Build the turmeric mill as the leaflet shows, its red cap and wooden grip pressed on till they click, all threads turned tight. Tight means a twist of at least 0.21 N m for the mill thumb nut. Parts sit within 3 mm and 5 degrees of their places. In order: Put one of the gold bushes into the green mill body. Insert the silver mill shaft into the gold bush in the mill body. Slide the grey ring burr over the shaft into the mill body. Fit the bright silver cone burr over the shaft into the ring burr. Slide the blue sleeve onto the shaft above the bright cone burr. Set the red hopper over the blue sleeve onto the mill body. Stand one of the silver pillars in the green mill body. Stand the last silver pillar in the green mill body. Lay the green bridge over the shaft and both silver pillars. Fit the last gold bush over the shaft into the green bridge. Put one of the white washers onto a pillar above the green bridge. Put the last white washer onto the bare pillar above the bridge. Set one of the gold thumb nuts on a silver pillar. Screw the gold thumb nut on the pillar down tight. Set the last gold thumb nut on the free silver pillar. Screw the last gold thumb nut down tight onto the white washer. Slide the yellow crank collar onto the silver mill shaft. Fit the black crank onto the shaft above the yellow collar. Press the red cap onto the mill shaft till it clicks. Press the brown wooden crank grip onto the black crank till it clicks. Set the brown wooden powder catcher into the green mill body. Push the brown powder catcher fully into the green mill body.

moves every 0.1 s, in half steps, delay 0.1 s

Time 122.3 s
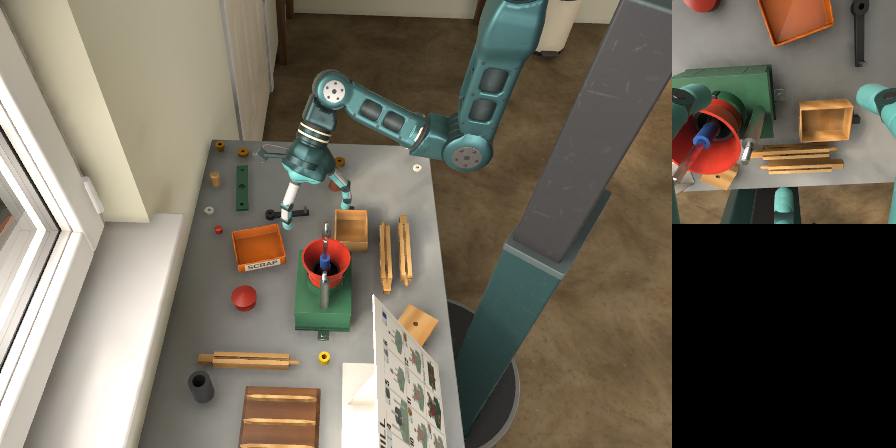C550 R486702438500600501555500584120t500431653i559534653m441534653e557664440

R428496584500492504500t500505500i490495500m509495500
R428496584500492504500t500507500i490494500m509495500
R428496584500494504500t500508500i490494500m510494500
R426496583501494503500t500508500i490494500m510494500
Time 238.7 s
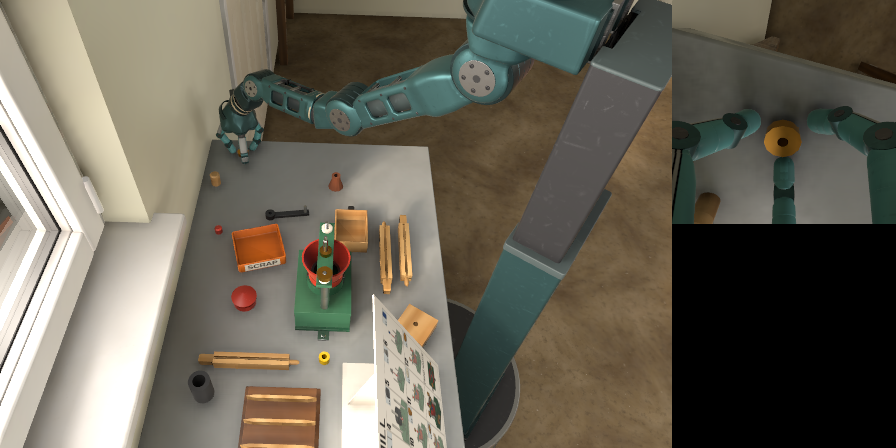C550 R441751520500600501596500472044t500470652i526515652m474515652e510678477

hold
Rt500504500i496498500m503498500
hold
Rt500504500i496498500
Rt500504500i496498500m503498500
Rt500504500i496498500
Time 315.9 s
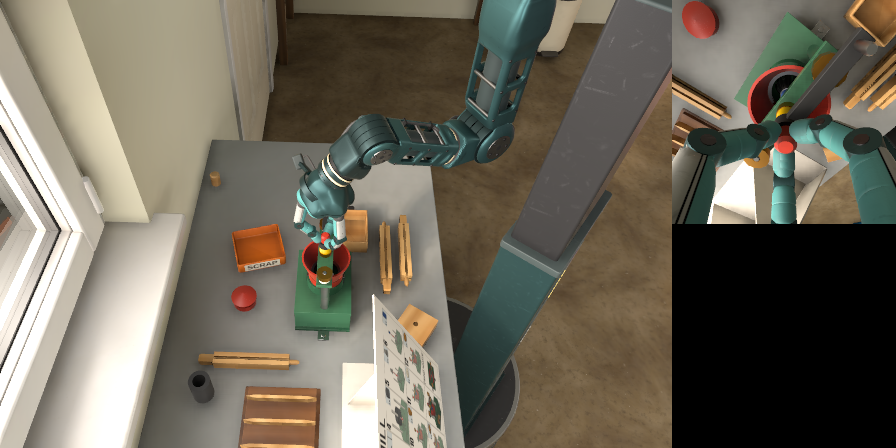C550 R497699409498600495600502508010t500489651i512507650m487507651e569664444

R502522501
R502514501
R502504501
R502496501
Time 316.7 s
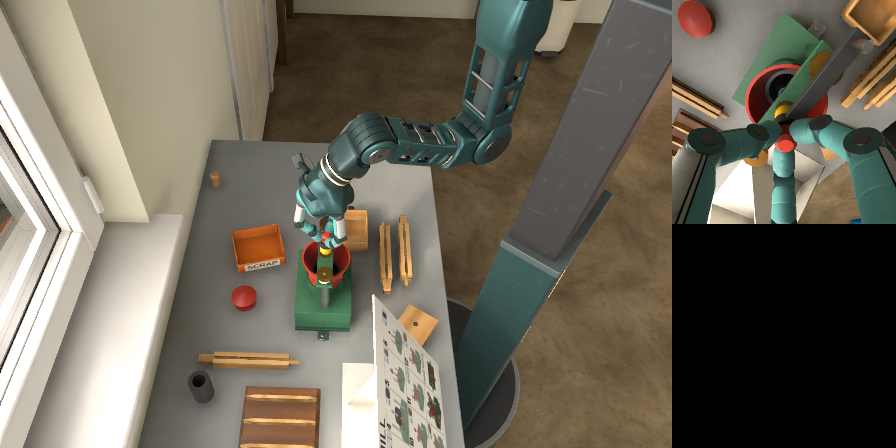C550 R498698409500600496600500508010t500488651i512507650m487507651e568664444

Rt500527482i468482474m534480472
R500496500t500528480i467481472m535480469
Rt500528481
hold
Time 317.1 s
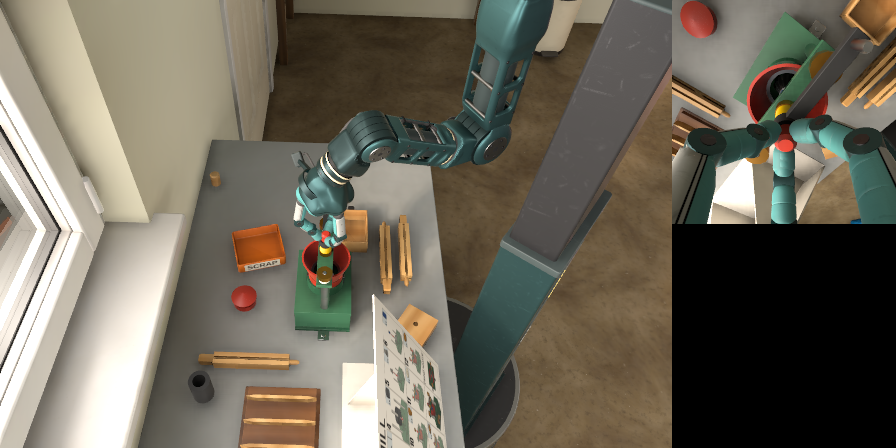C550 R497697409500600496600500508010t500488651i512507650m487507651e568664444

Rt500523485i472484479m530483477
R500504500t500509495i488493493m513493493
R500508500t500499500i500500501m500500501
R500508500t500499500i501500500m499500500
Rt500499499i501501499m499501499
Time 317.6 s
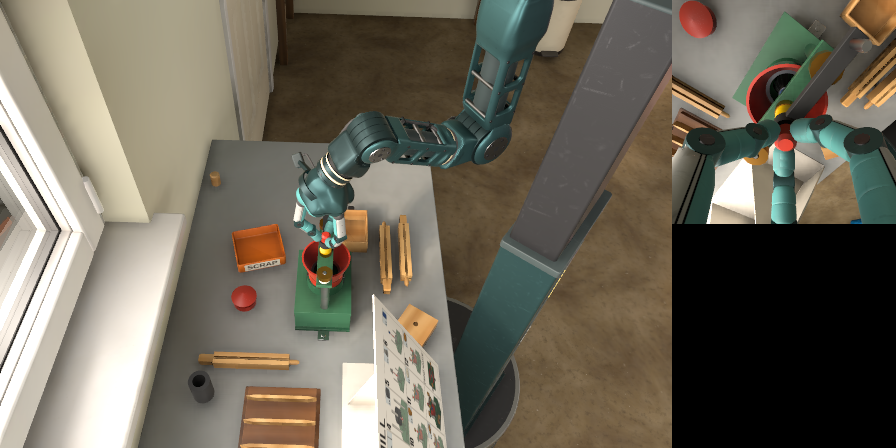C550 R498698409500600496600500508013t500487652i513508651m486508652e568664444

Rt500499499i501501499m499501499
Rt500494500i504502500m496502500
Rt500490501i508504501m493504500
Rt500492501m495503500
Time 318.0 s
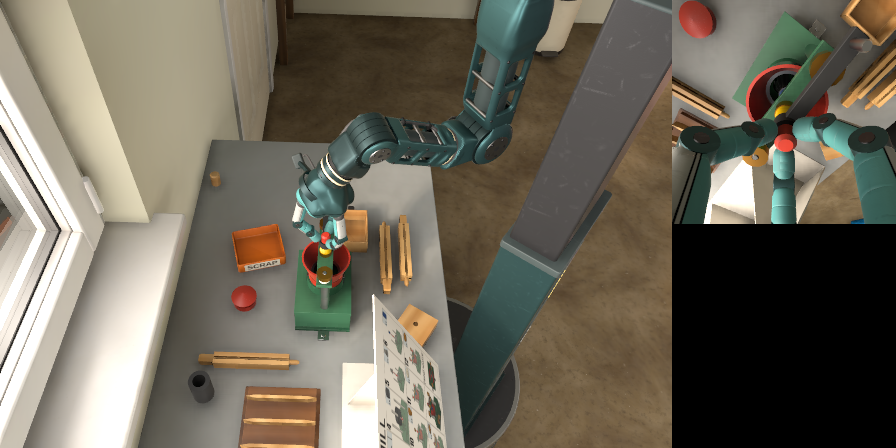C550 R498698409500600496600500508021t500482651i517510651m483510652e568664444

Ri503502501
R499490502t500496501i503502501m497502501
R498468504500502500500
R487456516500506500500
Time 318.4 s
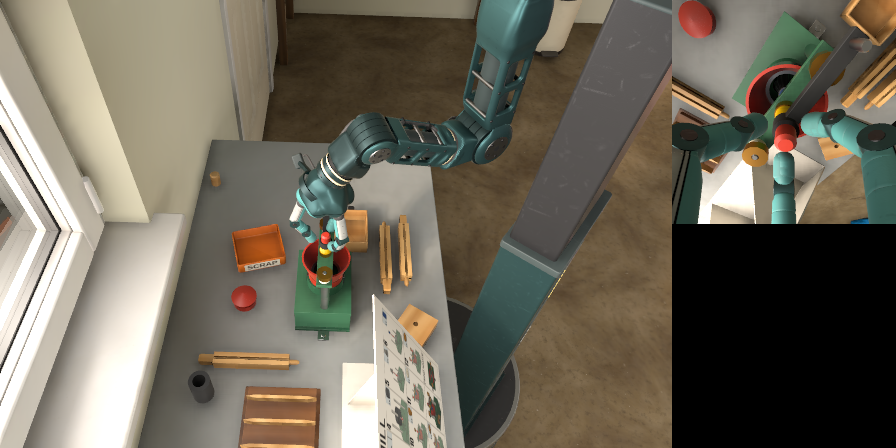C550 R498697409500600496600500508034t500474652i522513652m478513652e568664444

R469460539502516501500t500499500
R449474561502524501500
R436490575502530501500
R432500580500532500500
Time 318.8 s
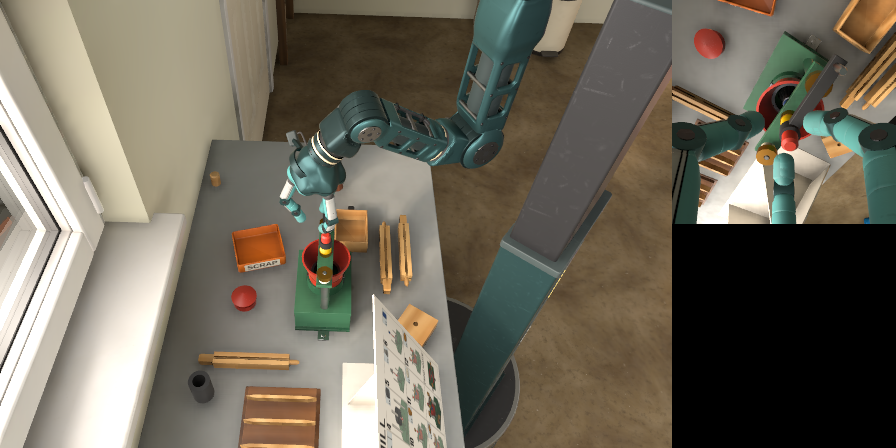C550 R490690418499600496600501496037t500473653i523514652m477513653e561664440

R431502582502532501500
R431502582501532503500
R433502583501532503500
R433502583501532503500
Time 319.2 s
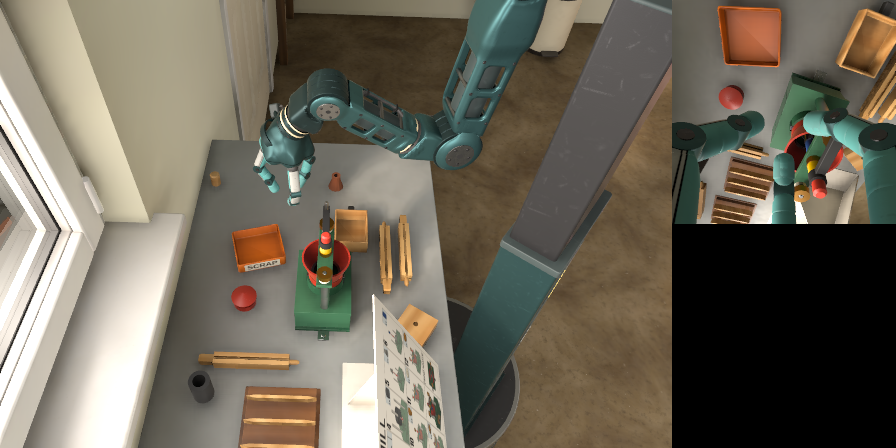C550 R476690435498600496596501473037t500473653i523514652m477513653e551663440

R431502582504532502500
R431502582504532502500
R431502582501532503500
R431502582501532503500
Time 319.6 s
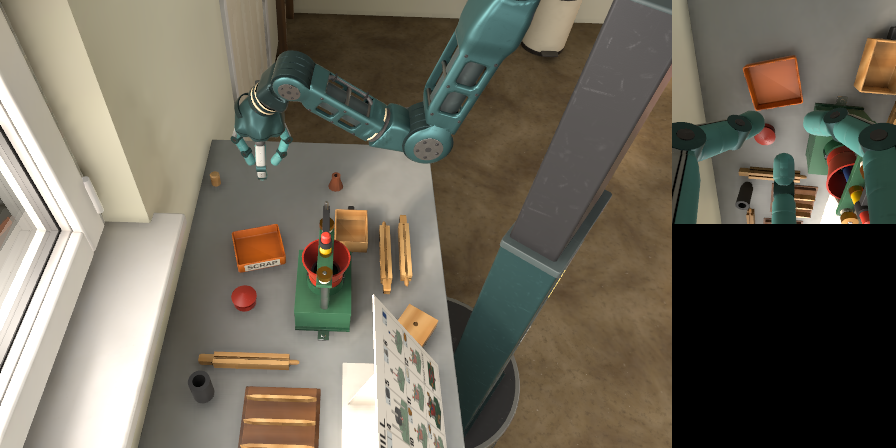C550 R462691452497600498588502452037t500473653i523514652m477513653e538660443

R431502582501532503500
R433502583501532503500
R433502583501532503500
R433502583501532503500
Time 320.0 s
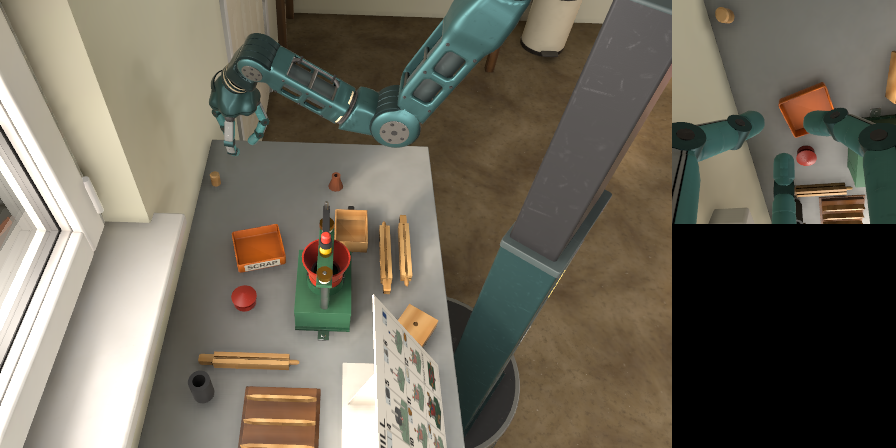C550 R448691469495600498574502433037t500473653i523514652m477513653e523654448

R432500580501532503500
R435500577501532503500
R441500569501528503500
R453502556500522504500
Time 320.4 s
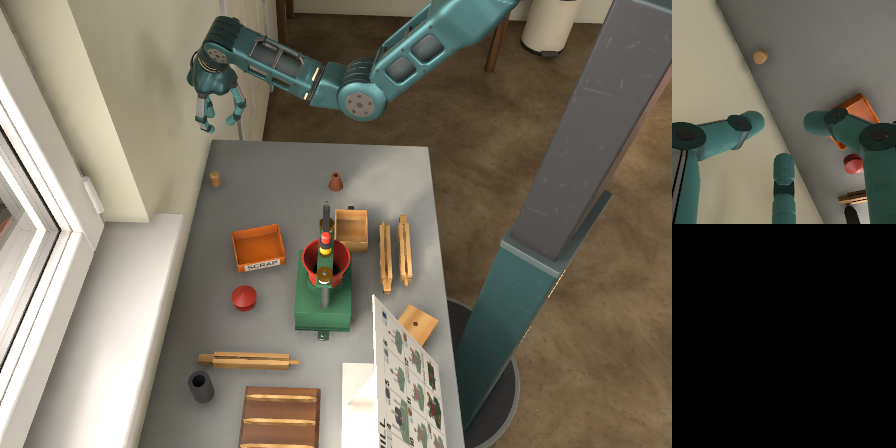C550 R434692486494600500557503418037t500473653i523514652m477513653e509643456

R467502538499516502500
R481500525499510502500
R488498512
R496500505502502501500
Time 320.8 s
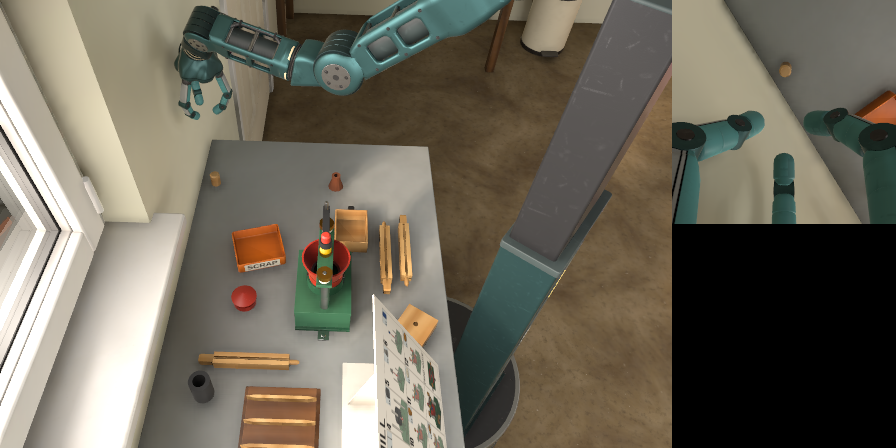C550 R428692493493600499548503412037t500473653i523514652m477513653e503637459

hold
hold
hold
R500506500
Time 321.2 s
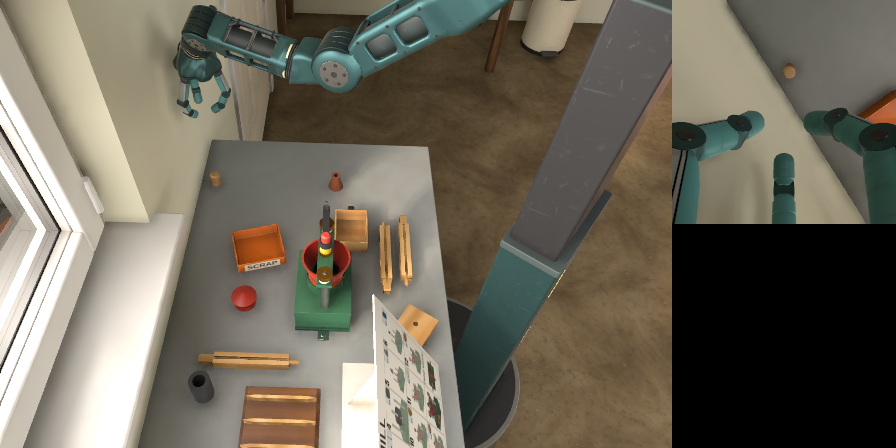C550 R427692494493600500548504412037t500473653i523514652m477513653e503637459

R500516500e500516500
R500528500e500530500
R500540500e500542500
R498548499e500544500
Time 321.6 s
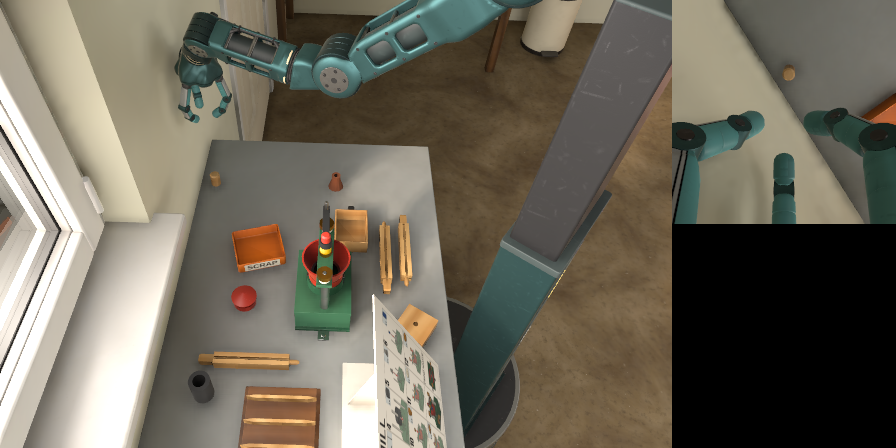C550 R427697494493600500548504412037t500473653i523514652m477513653e503642459

R500556500e500546500
R500550500e500544500
R500544500e500544500
R500546500e500546500
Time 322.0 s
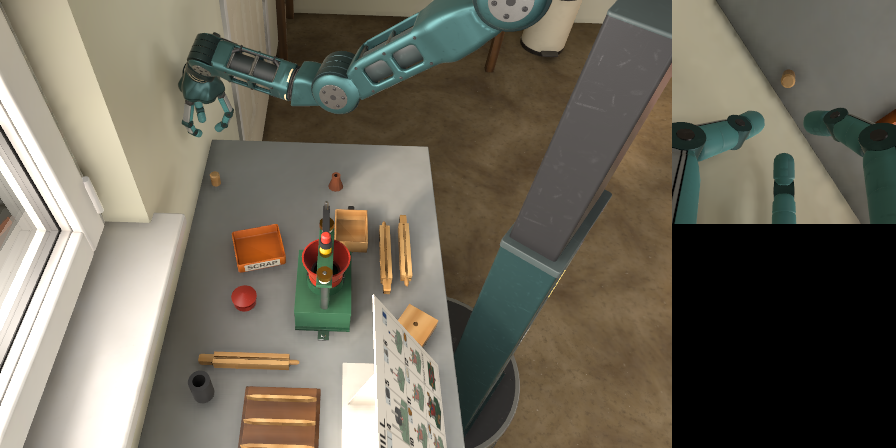C550 R427708494493600500548504412037t500473653i523514652m477513653e503651459

R500546500e500546500
R500546500e502546501
R500544500e500546500
R500544500e500546500
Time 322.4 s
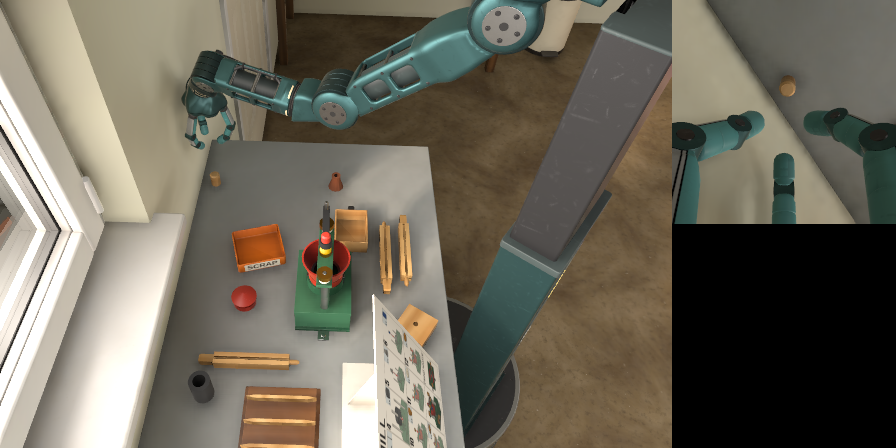C550 R427716494493600500548504412037t500473653i523514652m477513653e503658459

R500546500e500546500
R500546500e500546500
R500544500e502546501
R500542500e502546501
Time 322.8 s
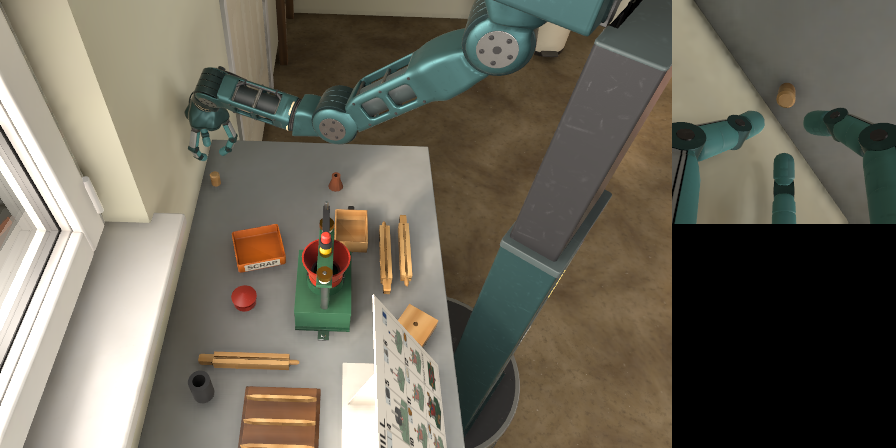C550 R427726494493600500548504412037t500473653i523514652m477513653e503668459

R500542500e502546501
R500540500e500546500
R500530500e500542500
R500518500e500526500
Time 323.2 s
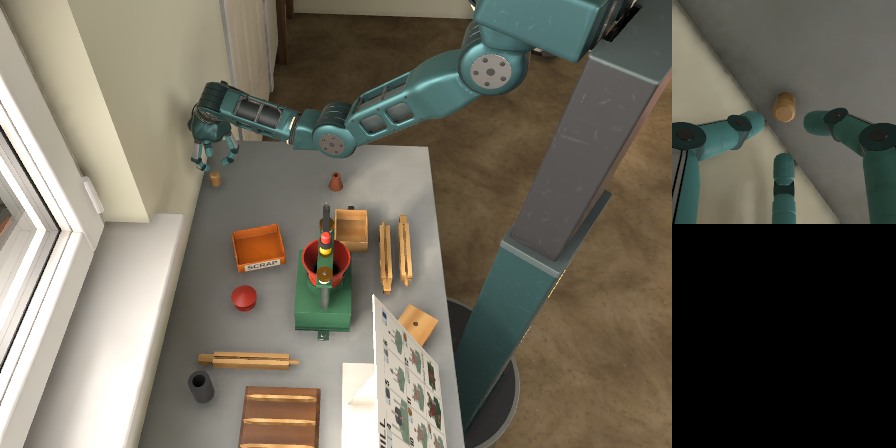C550 R427735494493600500548503412037t500473653i523514652m477513653e503679459

R500506500
hold
hold
hold
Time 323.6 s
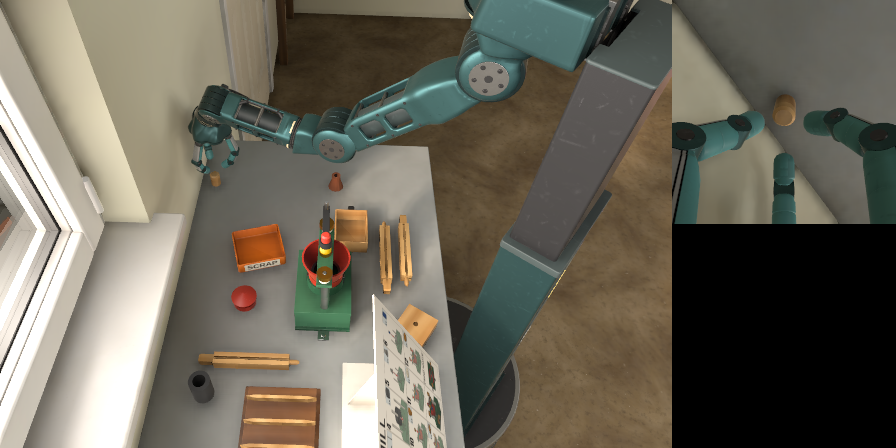C550 R427736493493600500548504412037t500473653i523514652m477513653e503680459

R503520499
R504538500
R503546499
R498540499
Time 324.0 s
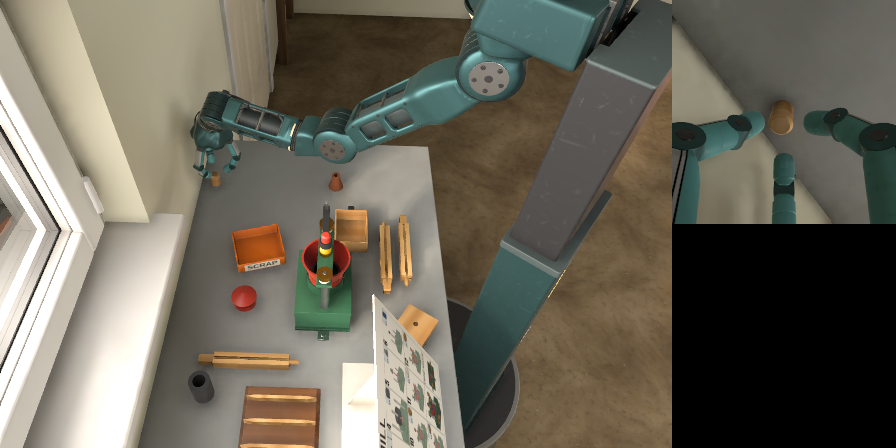C550 R428740493493600500548503412037t500473653i523514652m477513653e503681459

R496532500
R497528501
hold
R500506500
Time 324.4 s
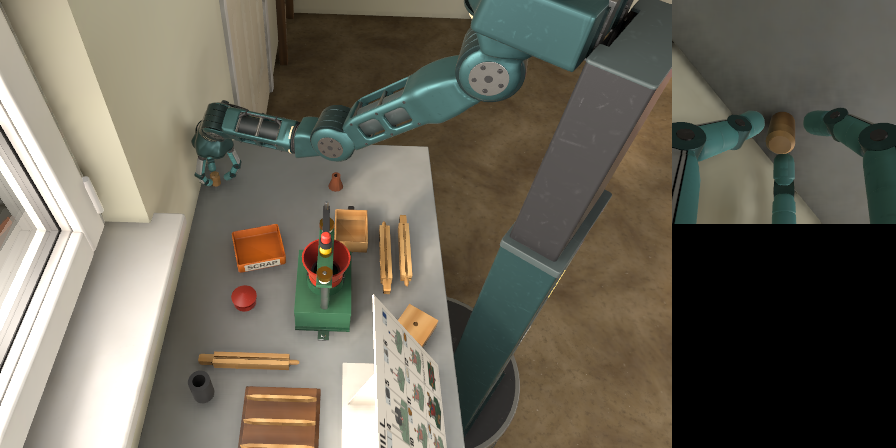C550 R427747493493600500548503412037t500473653i523514652m477513653e502679459

hold
hold
Rt500506500i496498500m505497500
hold
Rt500506500i496497500m505497500
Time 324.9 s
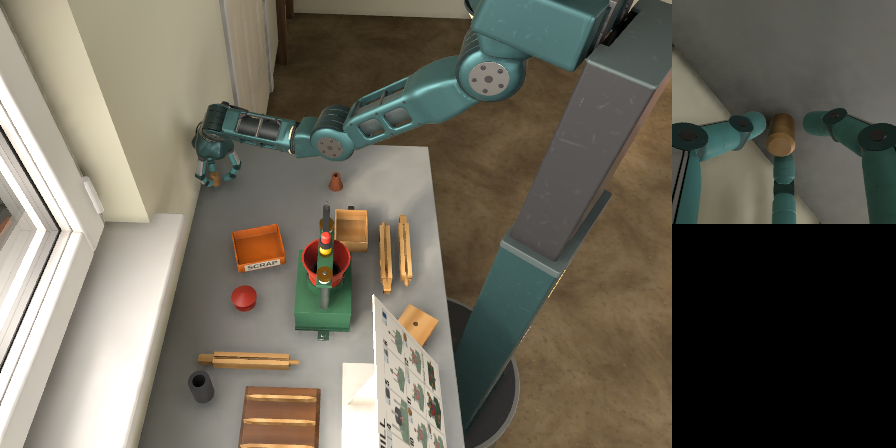C550 R427747493493600500548504412030t500477653i521512652m480511653e502679459

Rt500506500i496497500m505497500
Rt500505500i496498500m505497500
Rt500500499i496497500m501499500
Rt500499499i496497500
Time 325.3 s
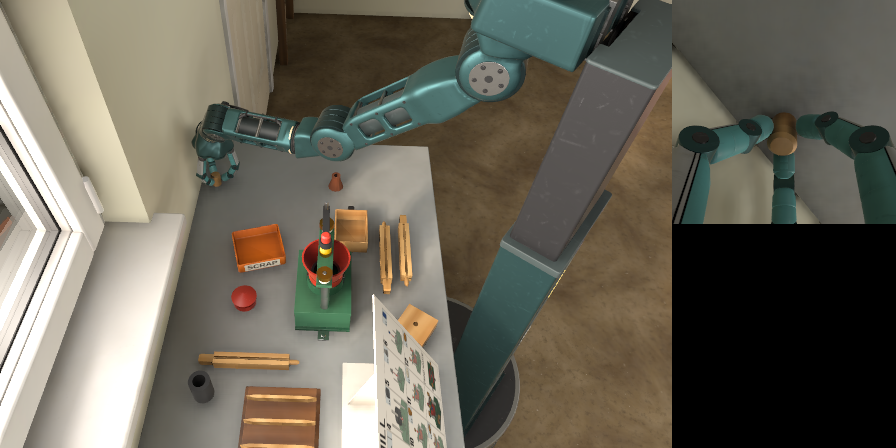C550 R427747493493600500548504412022t500481653i517510653m483510654e502679459

Rt500502500i499500500m503498499
Rt500513495i487492492m517490491
Rt500521489i477487484m526485483
Rt500523487i473485481m529483479
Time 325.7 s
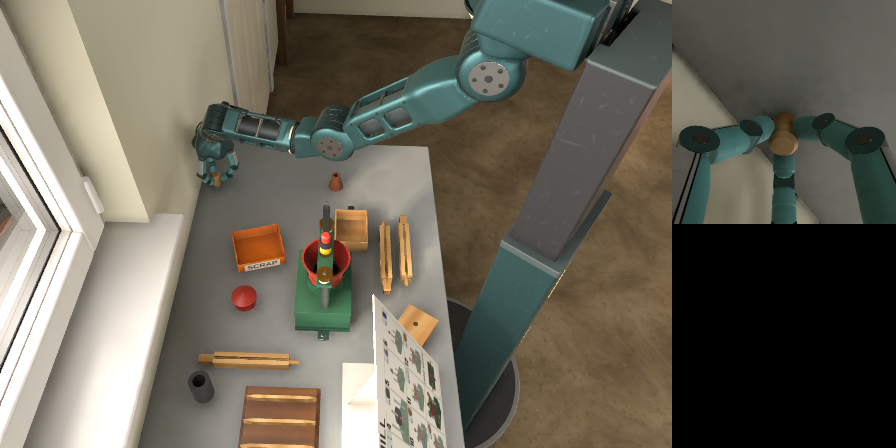C550 R427747493493600500548504412018t500483652i514508652m484509653e502679459

hold
R500490500
R504472500
R504454500
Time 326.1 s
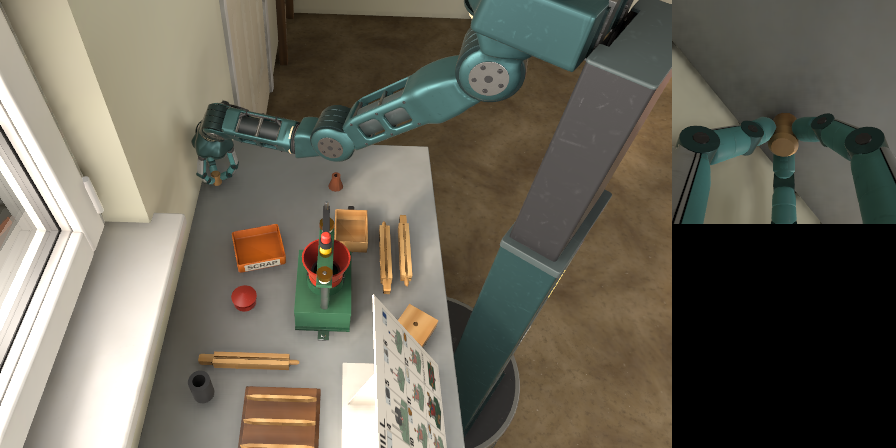C550 R427745493493600500548504412017t500483652i514508651m485509653e503680459

R500444500
R496452500
R496474500
hold
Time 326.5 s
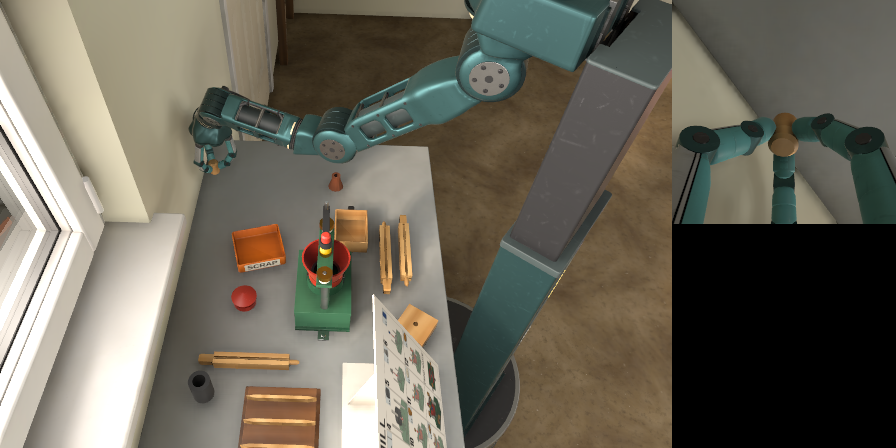C550 R427736493493600500548504412017t500483652i514508651m485509653e503680459

hold
Ri475486483m529484480
hold
R500496500
R500488500e501490498
R500476500e501476498
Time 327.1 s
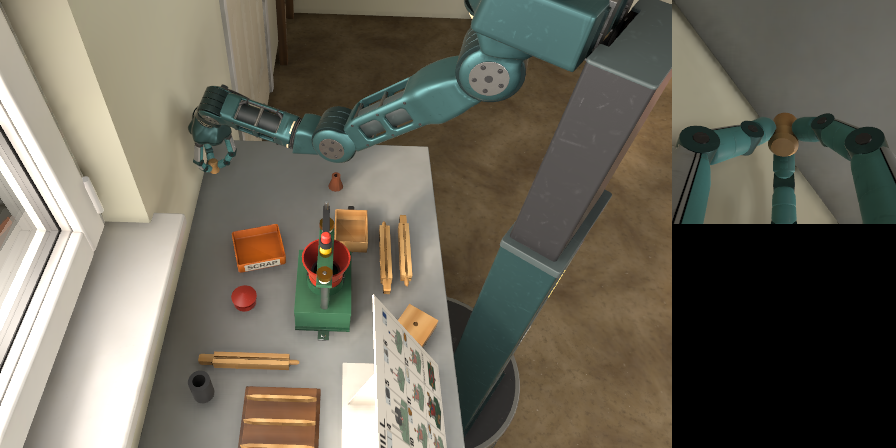C550 R427735493493600500548504412017t500483652i514508651m485509653e503680459

R501466498e503464499
R503456499i475486483m529485480e501458498
R502444501i475486483m529485480e500456500
R500448500i475486483m529485480e500456500
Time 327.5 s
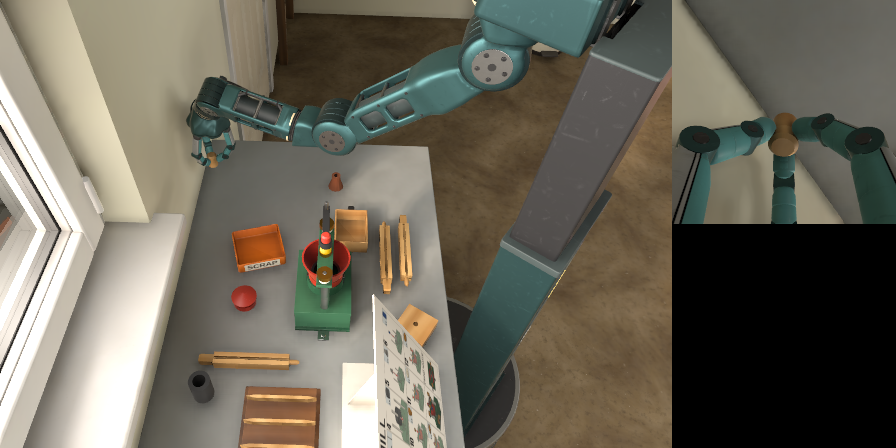C550 R427727493493600500548504412017t500483652i514508651m485509653e503672459

R500456500i475486483m530485480e500456500
R500460500i475487483m530485480e500456500
R500456500i475487483m530485480e500456500
R500454500i475487483m530485480e500456500
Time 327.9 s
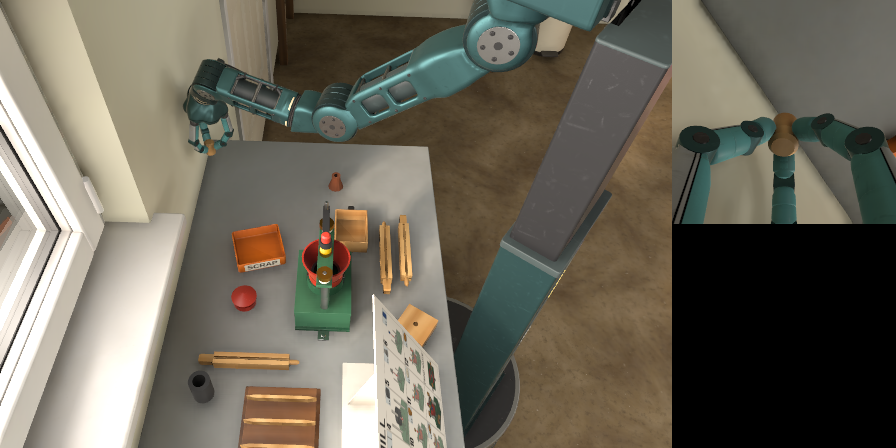C550 R427718493493600500548504412017t500483652i514508651m485509653e503663459

R500454500i475487484m530485480e500456500
R500456500i475487484m530485480e500456500
R500458500i475487484m530485480e500456500
R500458500i475487484m530485480e500456500
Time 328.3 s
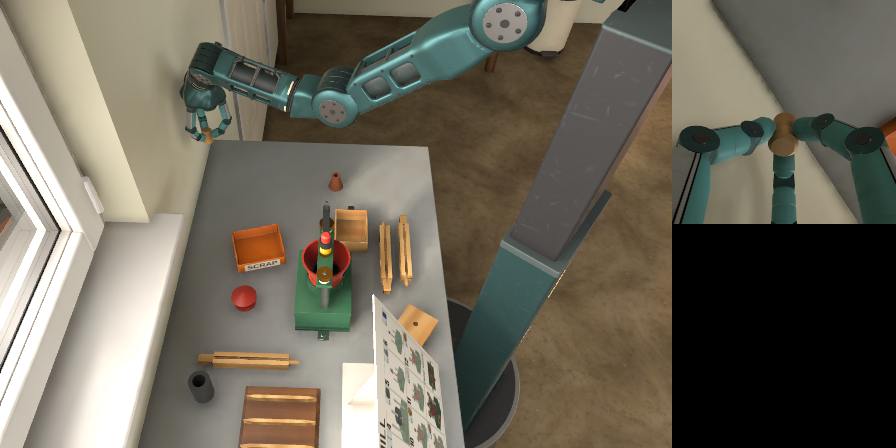C550 R427708493493600500548504412017t500483652i514508651m485509653e503653459

R500456500i475487484m530485480e500456500
R500456500i475487484m530485480e500456500
R500456500i475487484m530485480e500456500
R500460500i475487484m530486480e500458500
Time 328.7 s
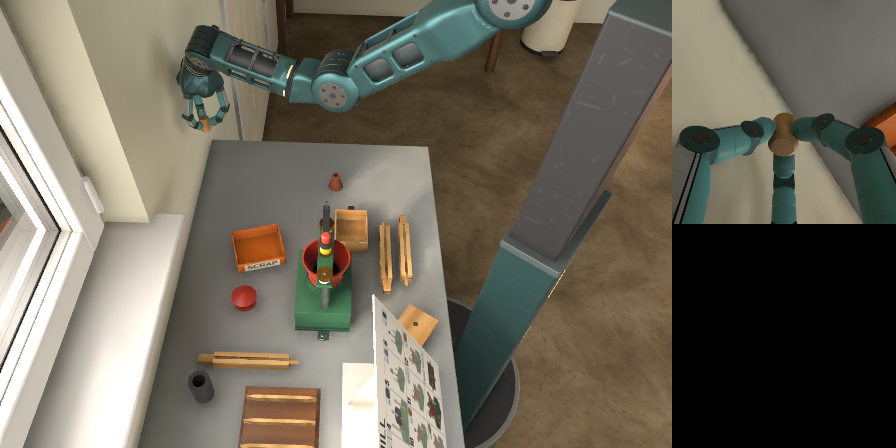C550 R427700493493600500548504412017t500483652i514508651m485509653e503647459

R500462500i475487484m530486480e500458500
R500470500i475487484m530486480e502458501
R500482500i475487484m530486480e502472501
Ri475487484m530486480
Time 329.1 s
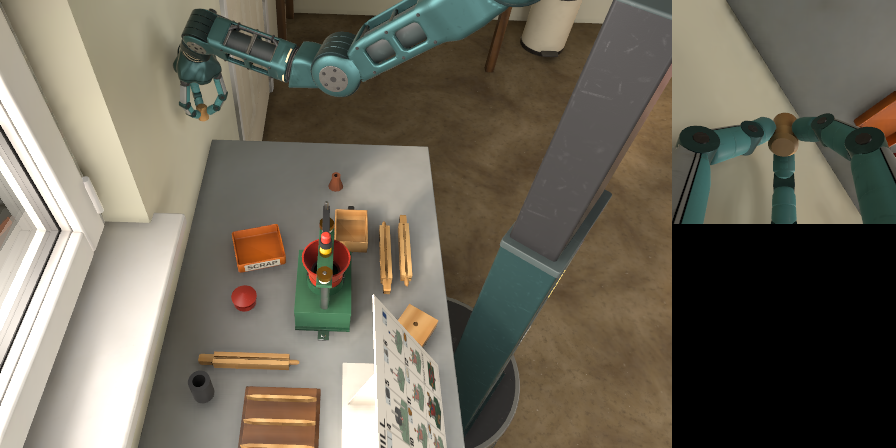C550 R427693493493600500548504412017t500483652i514508651m485509653e503638459

Ri475487484m530486480
Ri475487484m530486480
Ri475488484m530486480
Ri475488484m530486480
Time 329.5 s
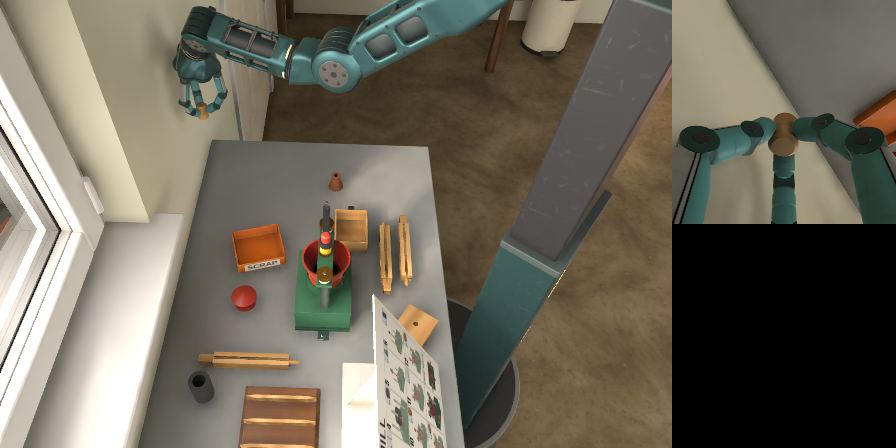C550 R427692493493600500548504412017t500483652i514508651m485509653e503637459

R509492493i475488484m530486480
R526482478500496500500t500522487i475488484m530486479
R547478459500494500500i475488484m531486479
R564480444500490500500t500524486i473487482m532485478
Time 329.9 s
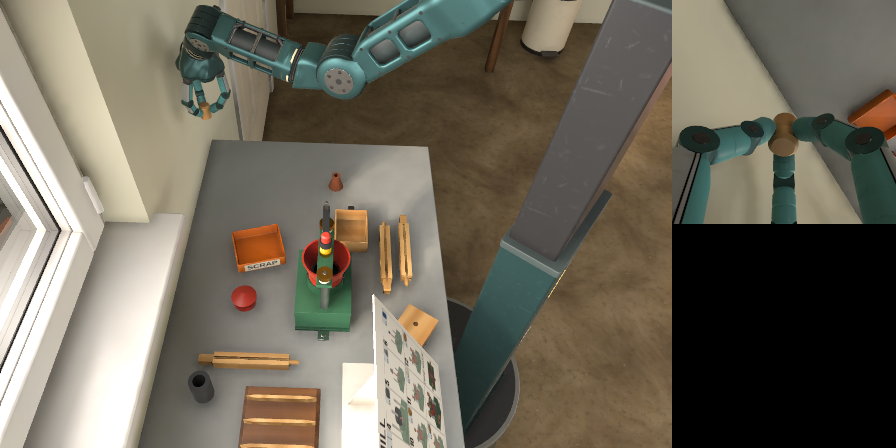C550 R430690491493600500549504413017t500483652i514508651m485509652e505639458

R575486434500488500500t500526484i470485479m535484474
R579488429501488498500t500529482i467483475m538482470
R583490426499488497500t500530480i466482473m539481468
R583490426499488497500i466483473m539481468
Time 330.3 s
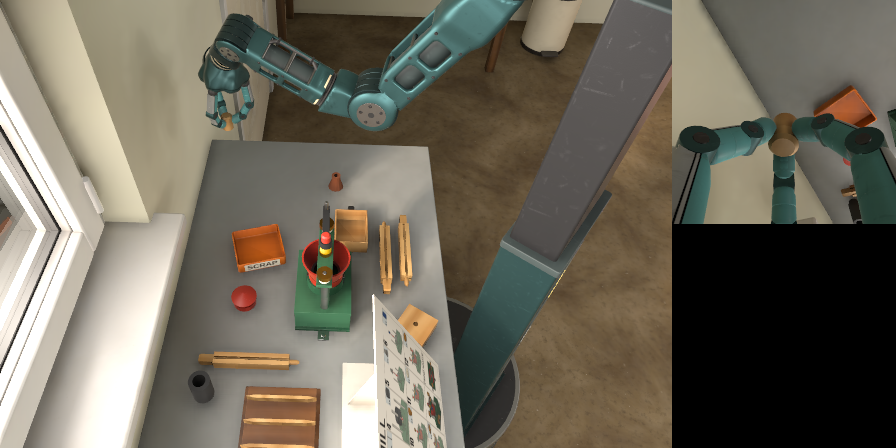C550 R448687475492600500557504418017t500484652i514508651m485509652e523654449

R583490426498488499500i466483474m539481468
R583488426498488499500i466483474m539481468
R584490424499488497500i466483474m539481468
R584490424499488497500i466483474m539481468
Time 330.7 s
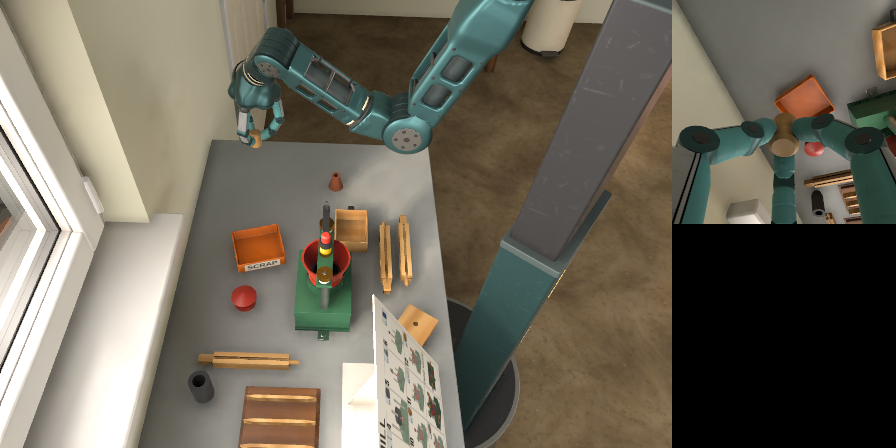C550 R465684460492600499563504423017t500484651i514508651m485509652e537660443

R584490424499486497500i466483474m539481468
R583488426500486500500i466483474m540481468
R583490426500488500500i466483474m540482468
R583490426499488497500i466483474m540482468
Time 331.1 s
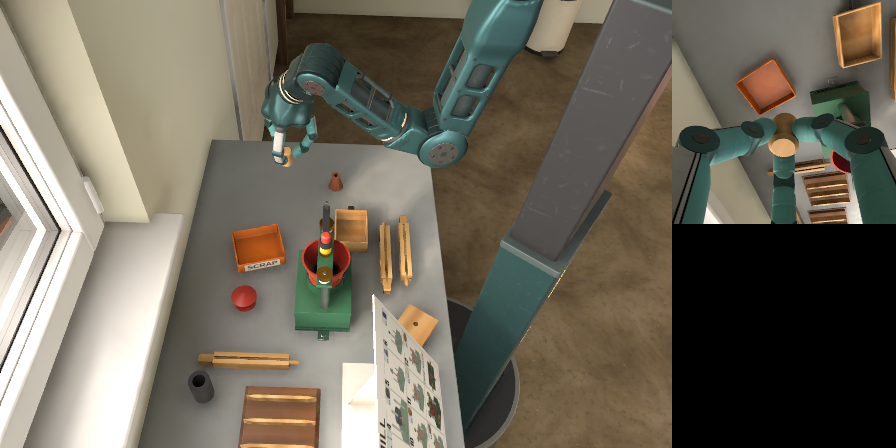C550 R482682445492600499570505429017t500484651i514508651m485509652e552663440

R579494429499488497500i466483474m540482468
R570502436499490497500i466483474m540482468
R553514451498492499500i466483474m540482468
R529524471i466483474m540482468
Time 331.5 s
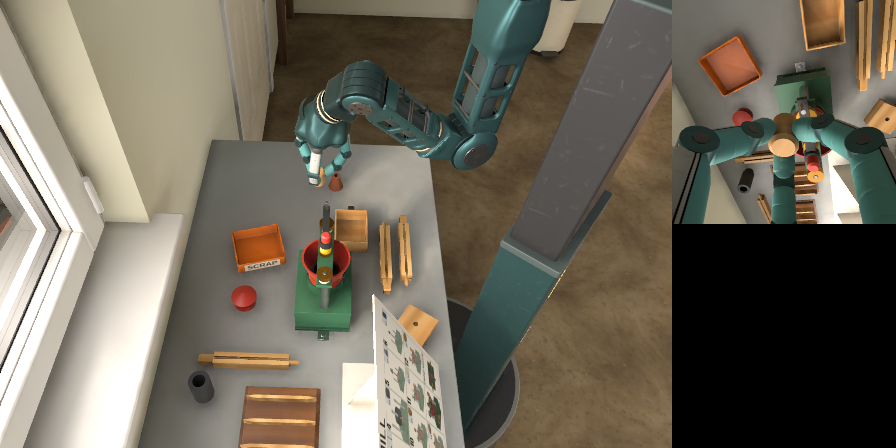C550 R496682432493600498575504434017t500484651i514508651m485509652e563664441

R511526489t500528483i467484476m538483470
R503518497t500523487i473488483m533487478
R501508498t500521488i475489484m532487479
Ri474489484m532487479
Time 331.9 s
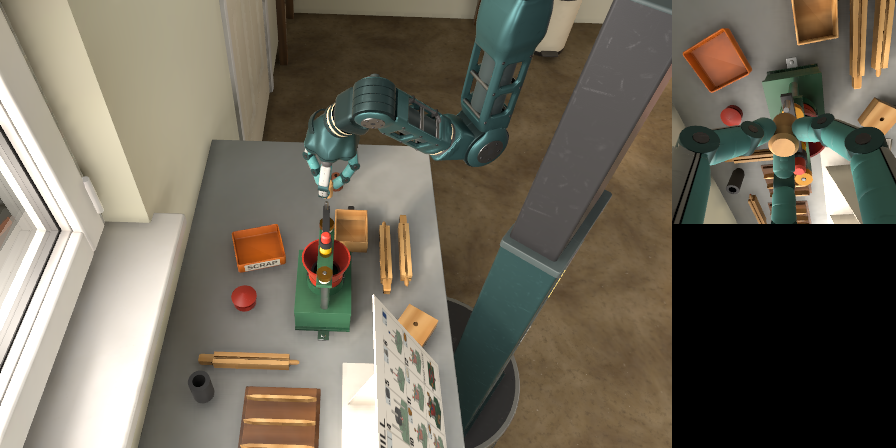C550 R498686430493600498576504435017t500484651i514508651m485509653e567664443

Ri474489484m532487479
Ri474489484m532488479
Ri474489484m532488479
R499506502498498499500i474489484m532488479
R498516506496498498500i474489484m532488479
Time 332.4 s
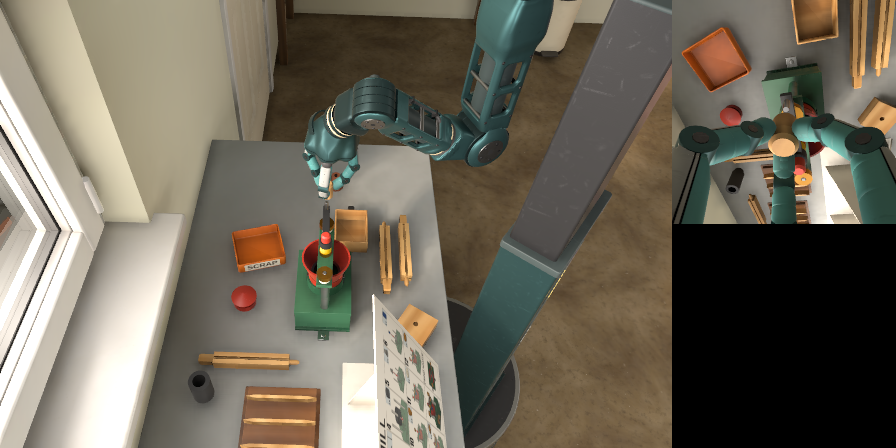C550 R498686430493600497576503435017t500484651i514508651m485509653e567664443

R500524506494500498500i474489484m532488479
R500522504492500499500i474489484m532488479
R501518503494500500500i474489484m532488479
R501512503i474489484m532488479
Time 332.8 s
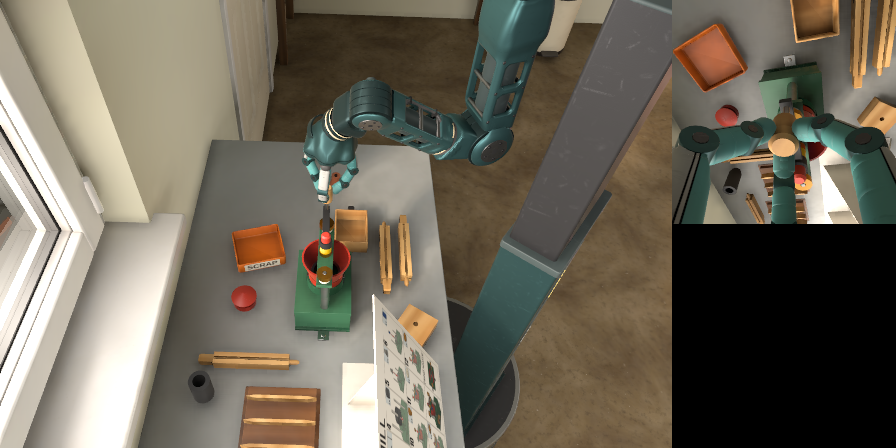C550 R498691431495600492576499435017t500484651i514508651m485509653e570664443

R499510502i474489484m532488479
R500508500i474489484m532488479
R500510500i474489484m532488479
R500510500i474489484m532488479
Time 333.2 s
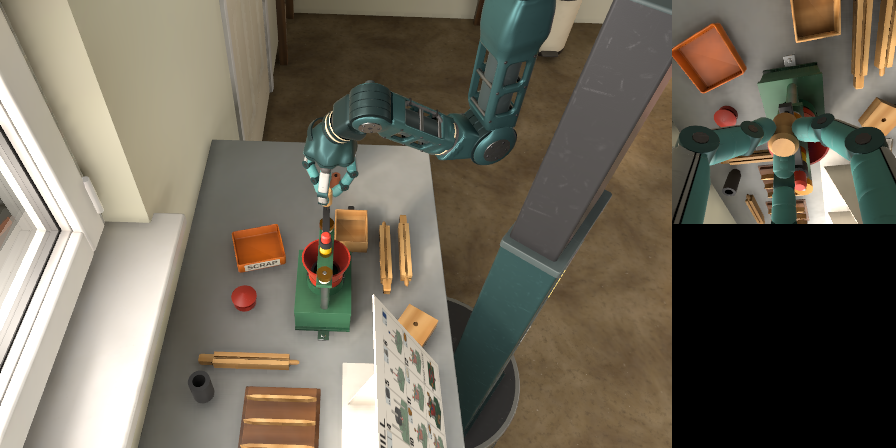C550 R498693431494600492576499435017t500484651i514508651m485509653e571664444

R500512500i474489484m532488479
R500514500i474489484m532488479
R500512500i474489484m532488479
Ri474489484m532488479
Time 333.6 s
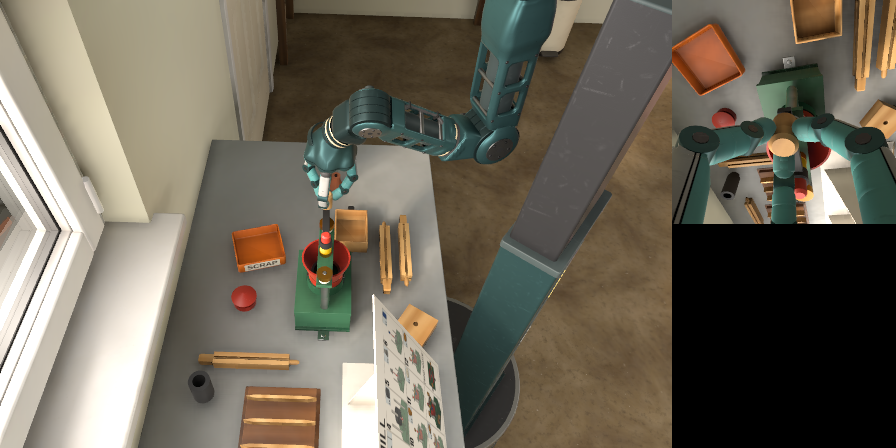C550 R498695431494600492576499435017t500484651i514508651m485509653e572664444

Ri474489484m532488479
Ri474489484m532488479
Ri474489484m532488479
R500502500i473489484m532488479
R501508498i473489484m533488479
R501514498i473489483m533488478
